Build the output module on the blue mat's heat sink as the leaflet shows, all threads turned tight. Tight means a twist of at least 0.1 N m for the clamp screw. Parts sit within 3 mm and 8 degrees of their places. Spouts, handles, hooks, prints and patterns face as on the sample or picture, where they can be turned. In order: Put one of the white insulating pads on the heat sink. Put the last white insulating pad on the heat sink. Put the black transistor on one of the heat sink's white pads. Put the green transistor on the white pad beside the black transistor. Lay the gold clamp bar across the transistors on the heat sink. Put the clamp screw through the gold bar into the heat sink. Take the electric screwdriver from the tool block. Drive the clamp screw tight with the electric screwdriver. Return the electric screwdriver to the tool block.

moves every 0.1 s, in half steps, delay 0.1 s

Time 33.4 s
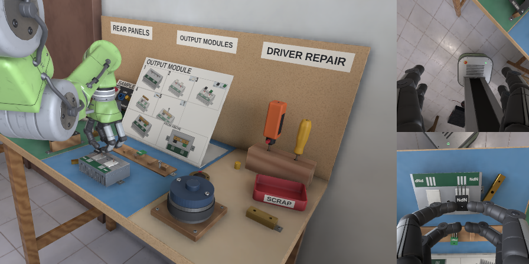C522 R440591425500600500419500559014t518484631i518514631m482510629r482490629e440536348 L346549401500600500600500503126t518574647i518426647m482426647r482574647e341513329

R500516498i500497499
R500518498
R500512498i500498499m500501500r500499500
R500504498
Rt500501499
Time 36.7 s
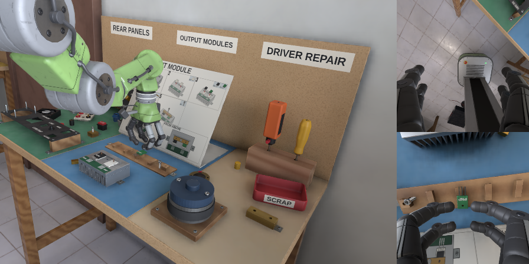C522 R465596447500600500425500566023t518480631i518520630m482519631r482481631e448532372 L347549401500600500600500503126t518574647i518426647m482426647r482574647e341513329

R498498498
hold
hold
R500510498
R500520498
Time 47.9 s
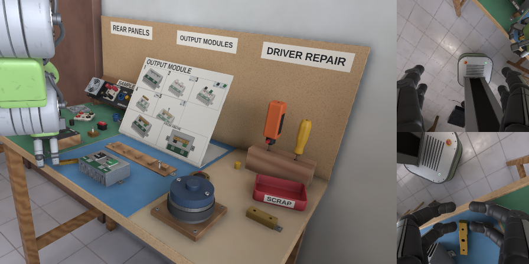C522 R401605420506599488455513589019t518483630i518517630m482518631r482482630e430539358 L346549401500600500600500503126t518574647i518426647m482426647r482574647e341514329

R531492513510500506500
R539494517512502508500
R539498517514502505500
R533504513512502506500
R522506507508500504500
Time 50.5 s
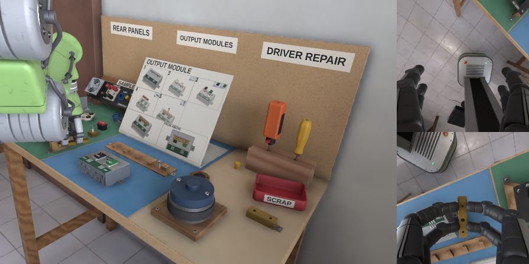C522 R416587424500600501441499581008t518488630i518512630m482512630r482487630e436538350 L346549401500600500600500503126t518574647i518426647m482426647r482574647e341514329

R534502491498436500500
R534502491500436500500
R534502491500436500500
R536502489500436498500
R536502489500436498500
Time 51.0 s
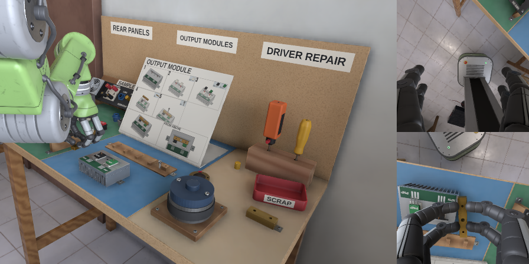C522 R425587422499600500407499536008t518488630i518512630m482512630r482487630e438537347 L346549401500600500600500503126t518574647i518426647m482426647r482574647e341514329

R534502489500436498500
R534502491500436500500
R534500491500436500500
R534500491502438500500
R534500491502438500500
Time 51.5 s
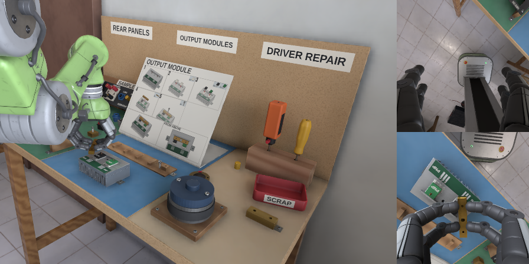C522 R434588420500600500402500480008t518488630i518512630m482512630r482487630e439536344 L346549401500600500600500503126t518574647i518426647m482426647r482574647e341514329

R534502489500436498500
R532502491500438498500
R532502491500442498500
R526500493500452500500
R518500493500464500500
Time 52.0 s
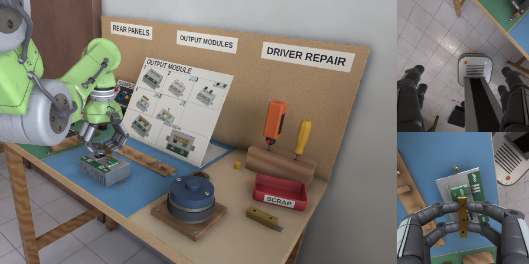C522 R442589418500600500426500432008t518488630i518512630m482512630r482487630e440535341 L346549401500600500600500503126t518574647i518426647m482426647r482574647e341514329

R512500496500478500500
hold
hold
hold
R500500498502498500500
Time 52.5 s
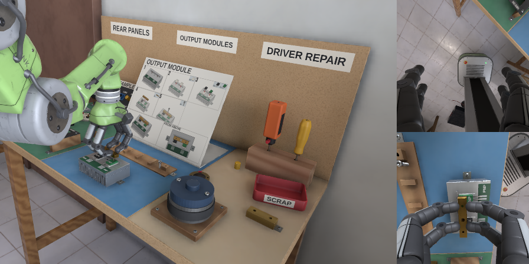C522 R445589417500600500440500420008t518488630i518512630m482512630r482487630e440534340 L346549401500600500600500503126t518574647i518426647m482426647r482574647e341514329

R500502496
R500506496500498500500
R500508498
R500512498
R500514498
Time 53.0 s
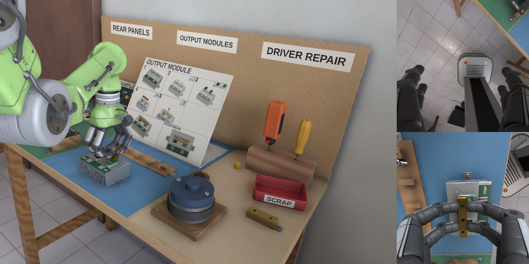C522 R445591417500600500441500419008t518488630i518512630m482512630r482487630e440534340 L346549401500600500600500503126t518574647i518426647m482426647r482574647e341514329

R500510498
hold
hold
Rt500507496i500490495m500490495r500511494
Rt500502498i500496498m500496498r500504498
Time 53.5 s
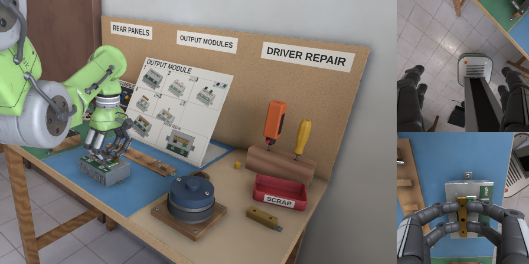C522 R445592417500600500441500419008t518488630i518512630m482512630r482488630e440535340 L346549401500600500600500503126t518574647i518426647m482426647r482574647e341514329

Rt500499500i500501500m500501500r500499500
Rt500498500
Rt500497500i500503500m500503500r500497500
Rt500497500i500503500m500503500r500497500
hold
hold
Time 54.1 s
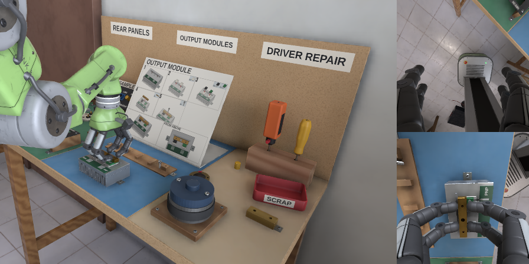C522 R445592417500600500441500419013t518485630i518514630m482514630r482485630e440535340 L346549401500600500600500503126t518574647i518426647m482426647r482574647e341514329

R500496498m500501500
R500484498
R502470500500502500500
R512462504500516500500
R526464509500532500500
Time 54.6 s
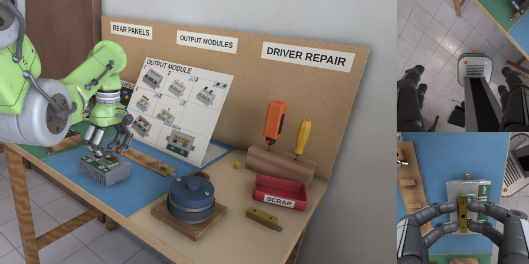C522 R446589417500600500440500420015t518484630i518515630m482516630r482484630e440534340 L346549401500600500600500503126t518574647i518426647m482426647r482574647e341514329

R541482514500550500500
R549500520500560500500
R551512520500566500500
R553512520500566500500
R553512518500566500500
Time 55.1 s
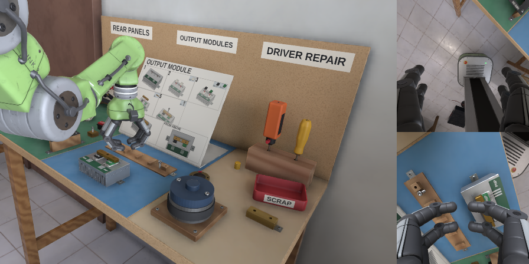C522 R457587421499600500409500458015t518484630i518515630m482516630r482484630e441534346 L346549401500600500600500503126t518574647i518426647m482426647r482574647e341514329

R553512518500566498500
R549514518500564498500
R549516518500562500500
R549516518500560500500
R547516518500560498500
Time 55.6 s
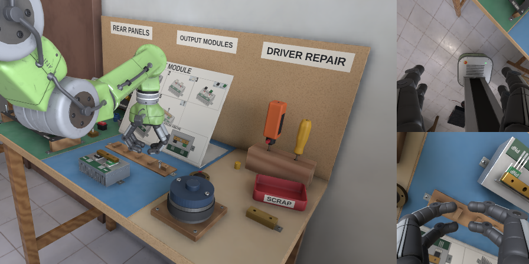C522 R470591426499600500401499513015t518484630i518515630m482516630r482484630e445536353 L346549401500600500600500503126t518574647i518426647m482426647r482574647e341514329

R545516516500558498500
R541514514502554500500
R532510511502542500500
R522508505500528498500
R510504502500514498500
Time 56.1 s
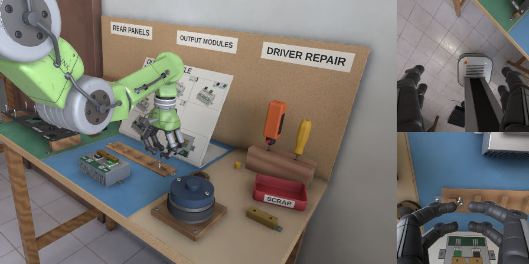C522 R480595430499600500417500556015t518484630i518515630m482516630r482484630e450536359 L347549401500600500600500503126t518574647i518426647m482426647r482574647e341514329

hold
hold
hold
hold
R500506498
R500514500
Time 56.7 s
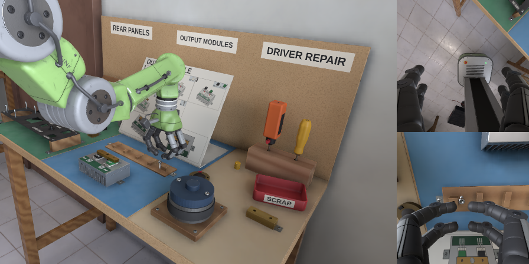C522 R481595431500600500419500559015t518484630i518515630m482516630r482484630e450536360 L347549401500600500600500503126t518574647i518426647m482426647r482574647e341514329

R500518500
R500518498
R500512498
hold
hold
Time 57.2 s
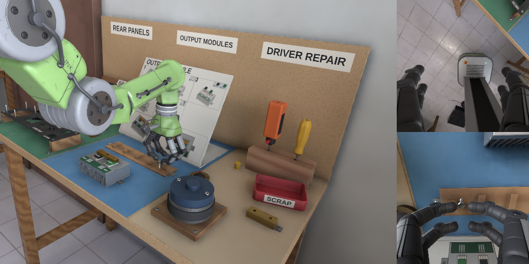C522 R481599431500600500419500559015t518484630i518515630m482516630r482484630e450537360 L347549401500600500600500503126t518574647i518426647m482426647r482574647e341514329

hold
Rt500505500i500496500m500495500r500505500
hold
Ri500496500
Rt500503500i500496500m500495500r500505500
Rt500503500i500496500m500495500r500505500
Rt500503500i500496500m500495500r500505500
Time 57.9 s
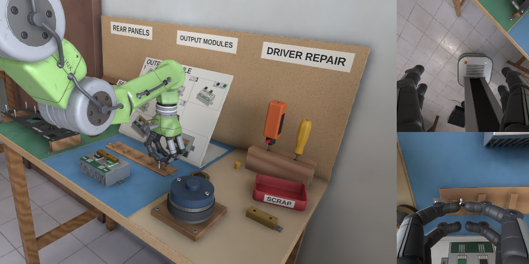C522 R481599431500600500419500559006t518489630i518511630m482510631r482490631e450537360 L347549401500600500600500503126t518574647i518426647m482426647r482574647e341514329

Rt500498500i500501500m500495500r500505500
Rt500501499i500497498m500499499r500501499
Rm500498498r500502498
Rt500503499i500496499m500498498r500502498
R500492498i500496499
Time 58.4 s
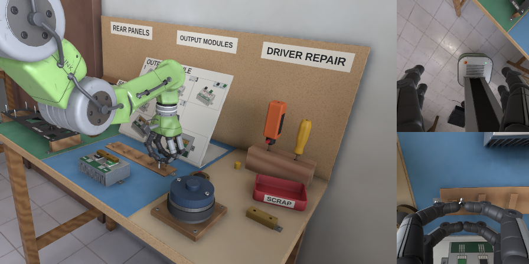C522 R481599431500600500419500559005t518489630i518510630m482507630r482493630e450537360 L347549401500600500600500503126t518574647i518426647m482426647r482574647e341514329

R498482498
R498470498
R496462496i500496498
R488450494
R478436493
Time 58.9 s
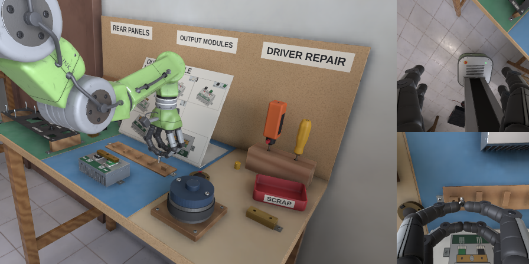C522 R481593431500600500419500559005t518489631i518510631m482507630r482493630e450536360 L347549401500600500600500503126t518574647i518426647m482426647r482574647e341514329

R458440490
R431458483
R411482475
R403496474
R405504476e477502461
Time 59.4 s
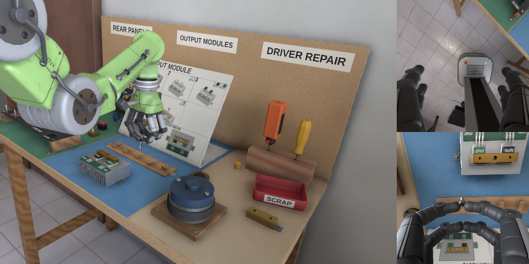C522 R465583427501600500419500559005t518489631i518510631m482507630r482493630e445535355 L347549401500600500600500503126t518574647i518426647m482426647r482574647e341514329

R413506477
R427506479
R445506484
R468502489
R486500495
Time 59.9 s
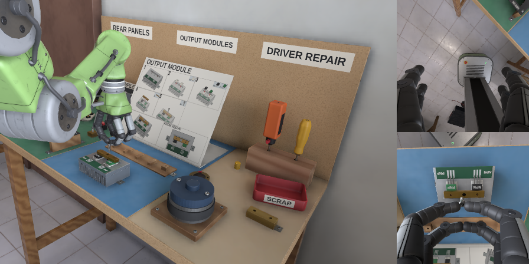C522 R446584423501600500419501559005t518489631i518510631m482507630r482493630e441536347 L346549401500600500600500503126t518574647i518426647m482426647r482574647e341514329

hold
hold
hold
R502504500
R502510500
R502514500
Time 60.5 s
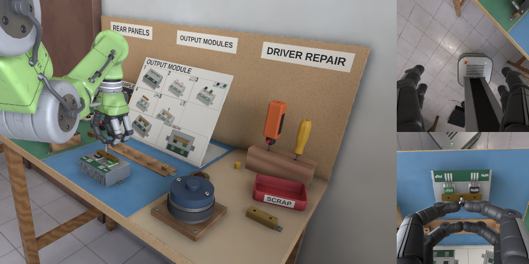C522 R446584422500600500419500559005t518489631i518510631m482507630r482493630e440536347 L346549401500600500600500503126t518574647i518426647m482426647r482574647e341514329

R502512498
R500506498
hold
hold
hold
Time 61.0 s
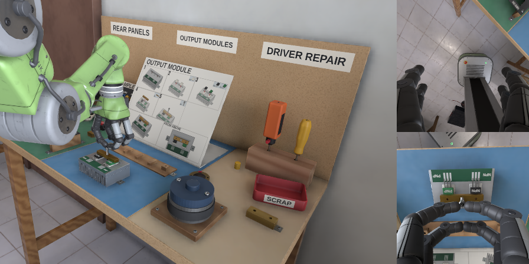C522 R446587423500600500419500559005t518489631i518510631m482507630r482493630e441537347 L346549401500600500600500503126t518574647i518426647m482426647r482574647e341514329

R500504496
R500512494
R500516494
R500516498
hold
hold
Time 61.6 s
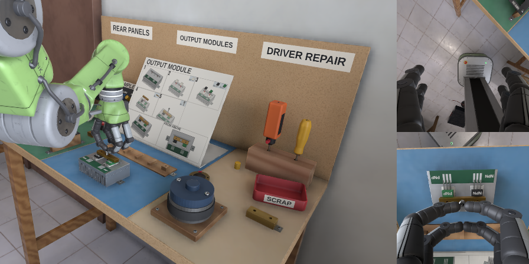C522 R446590422500600500419500559005t518489631i518510631m482507630r482493630e440538346 L346549401500600500600500503126t518574647i518426647m482426647r482574647e341514329

hold
Rt500502499
R500498496t500501500i500499500m500499500r500501500
R500496496t500499500i500501500m500501500r500499500
R500494498t500498500i500502500m500502500r500498500
R500480498t500497500i500502500m500502500r500498500
R502464498t500495500i500505500m500507500r500493500
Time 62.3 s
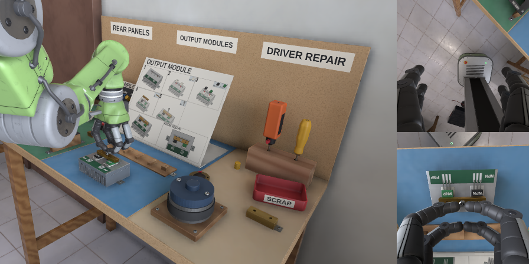C522 R446590422500600500419500559007t518488631i518511631m482508630r482492630e440538346 L346549401500600500600500503126t518574647i518426647m482426647r482574647e341514329

R508440498502500500500t500490499i500510499m500512500r500488500
R520426499t500486500i500515499m500517500r500483500
R546426498504500498500t500483502i500518500m500519500r500481500
R572438499504500496500t500487503i500515503m500516503r500484503
R594456500506500494500
